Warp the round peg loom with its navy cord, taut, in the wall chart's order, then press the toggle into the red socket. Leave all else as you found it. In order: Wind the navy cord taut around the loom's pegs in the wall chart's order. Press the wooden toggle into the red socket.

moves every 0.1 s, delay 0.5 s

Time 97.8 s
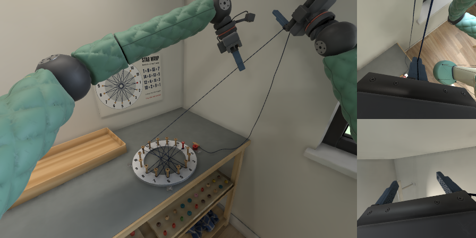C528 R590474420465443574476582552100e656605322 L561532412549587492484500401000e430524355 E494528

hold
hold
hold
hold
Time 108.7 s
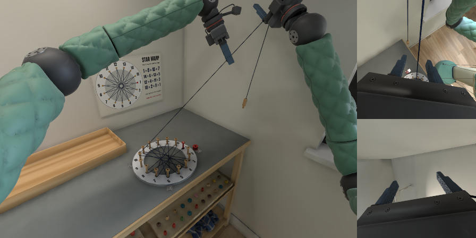C528 R577468432465443574475582552100e642601337 L553526419549587494488500401040e427520354 E494528

hold
hold
hold
hold
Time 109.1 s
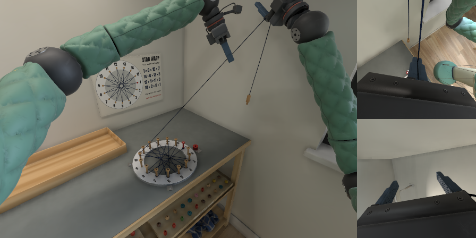C528 R578466433465443574475582552100e643600336 L553526419550587494488500401000e427520354 E494528

hold
hold
R498498498
R497498497
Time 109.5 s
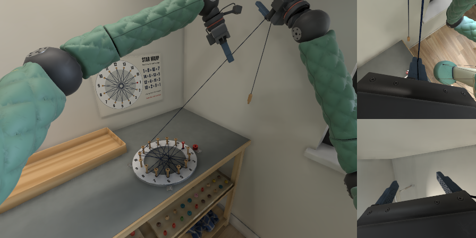C528 R579466433465443574475582552100e644599336 L553526419550587494488500401000e427520354 E494528

hold
hold
hold
hold
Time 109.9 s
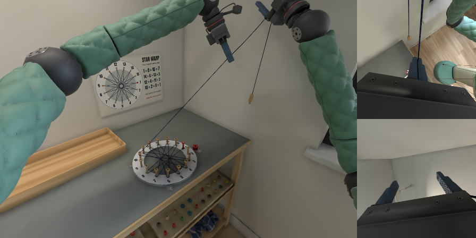C528 R579466433465443574475582552100e644599336 L553526419550587494488500401000e427520354 E494528

hold
hold
hold
hold
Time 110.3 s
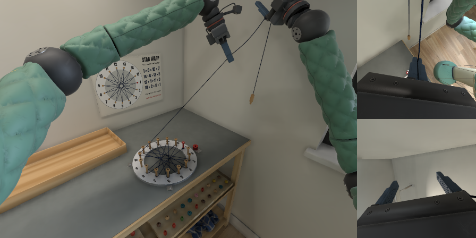C528 R578466432465443574475582552100e643599336 L553526419550587494488500401000e427520354 E494528

R498498499 L490500508500499500500e505502501
L482503518500497500500
R498498500 L481510518500497500500
R498499500 L485521511500498500500
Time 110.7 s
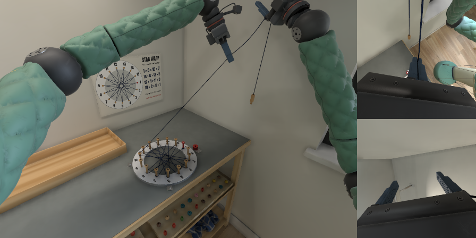C528 R578466432465443574475582552100e643599336 L553526419550587494488500401000e427520354 E494528

R498502500 L486534503
R497504500 L485546497500499500500
R492510500 L482557494500499500500e477535503
R488517499 L480561494500499500500e477536502
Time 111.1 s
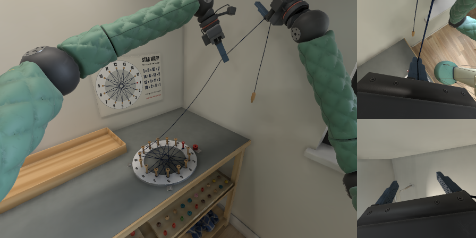C528 R578466433465443574475582552100e643600337 L547528425550587496491500400000e424521354 E494528

R484526499 L479562494500499500500e478538501
R482533499 L482561493500499500500e481539500
R480540497 L488557491e485536499
R480544496 L494555488e493535501
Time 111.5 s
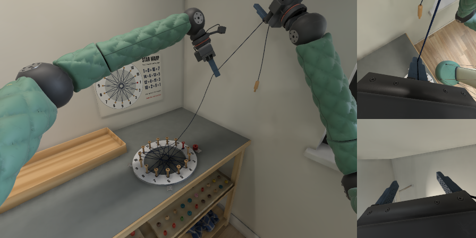C528 R577469434465443574475582552100e642602337 L541547425550587497493500400000e414532354 E494528

R482545495 L500555485500501500500e497535501
R483547494 L502557483500502500500
R484546493 L503558483500502500500
R486542493 L502554483500502500500e502531500
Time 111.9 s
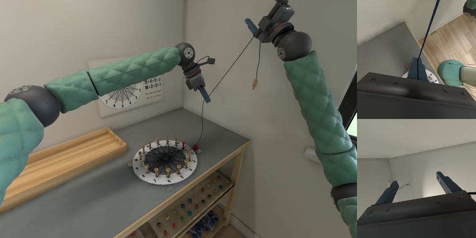C528 R570485433465443574475582551100e636616334 L534575423550586497494500400000e403547353 E494528

R486536492 L497546482
R486530492 L491534482500501500500
R484525492 L484522485
R482519494 L477512488500499500500
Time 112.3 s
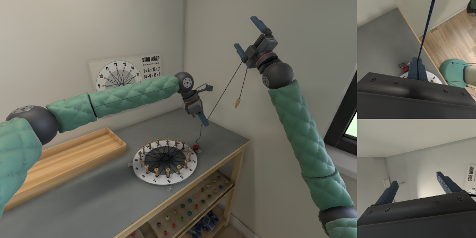C528 R563506431465443574475582552100e629634326 L535600416550586496492500400000e400561353 E494528

R480513495 L467501493500498500500e476502490
R477508495 L458494496500497500500
R475504494e471513503 L453491496500497500500
R474503494e470513504 L452493493500497500500
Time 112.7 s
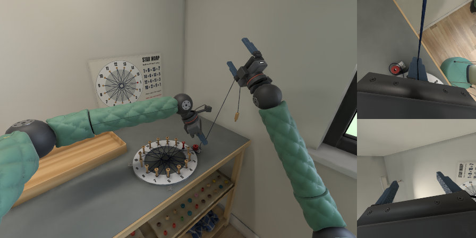C528 R557520428465443574475582552100e623646319 L532616409550587495490500400000e394569350 E494528

R472501492e471511504 L450487485
R471499489e471509504 L450481477500499500500
R468498486 L448476472500498500500
R467498484 L447476470
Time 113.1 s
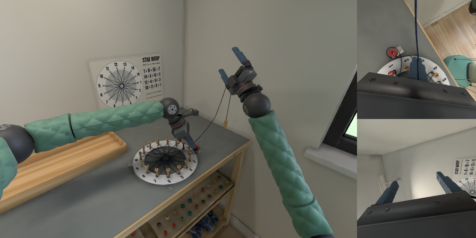C528 R548526427465443574475582552100e613652319 L515616407550587498495500400000e379568344 E494528

R466500484 L444479470499499501500e455493462
R465501483 L438479469499498502500e456492459
R503494498 L498497496500500500500 B500500500
L493496497
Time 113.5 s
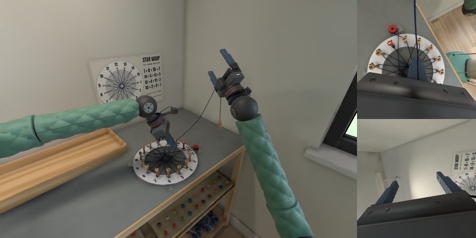C528 R536526423465443574475582552100e601657320 L494610399550586500498501400000e360565331 E494528

R512496502
hold
hold
L490493497
